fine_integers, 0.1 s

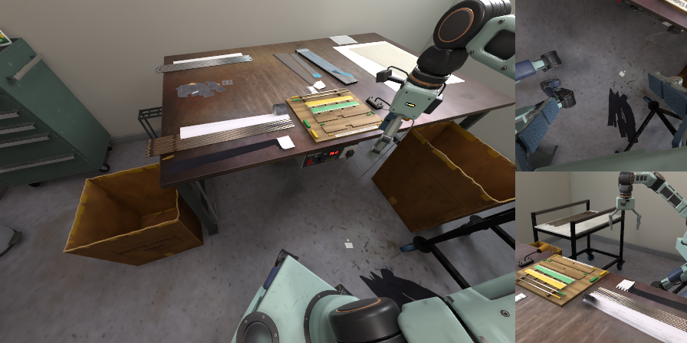R 495 107 993, -1 0 -100, 100 0 -1, 138. Base. Head 36 54. Camera -22 178 1363, 48 34 -81, 59 -81 0
49474,10735,99325,-22127,-22197,7,13800,0,0,0,6260,9426

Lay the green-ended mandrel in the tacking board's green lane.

49530,10707,99295,-22112,-22183,6,13800,3638,-2300,714,6259,9426
